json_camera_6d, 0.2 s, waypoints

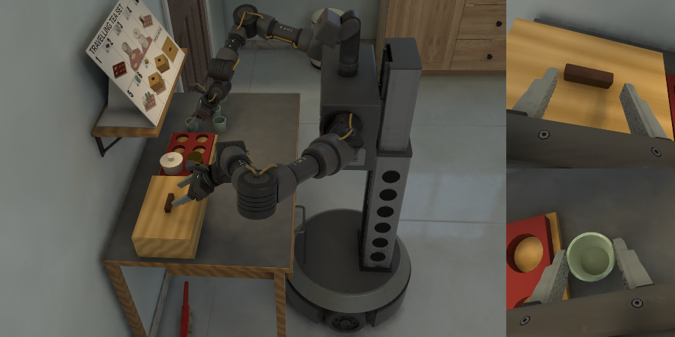R -247 -191 2105, -59 54 60, 10 -68 72, 51. L -235 80 1654, -78 40 48, 10 -68 72, 72. Base. Camera 2083, -6 -73 -68
{"right": {"position": [-0.247, -0.191, 2.105], "rotation": [-0.802, -0.484, -0.349, 0.099, -0.685, 0.722], "gripper": 0.051}, "left": {"position": [-0.235, 0.080, 1.654], "rotation": [-0.618, -0.611, -0.495, 0.097, -0.684, 0.723], "gripper": 0.072}, "base": [0.000, 0.000, 0.000]}

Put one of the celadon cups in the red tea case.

{"right": {"position": [-0.248, -0.200, 2.097], "rotation": [-0.802, -0.485, -0.349, 0.100, -0.684, 0.722], "gripper": 0.049}, "left": {"position": [-0.235, 0.080, 1.654], "rotation": [-0.618, -0.611, -0.495, 0.097, -0.684, 0.723], "gripper": 0.072}, "base": [0.000, 0.000, 0.000]}
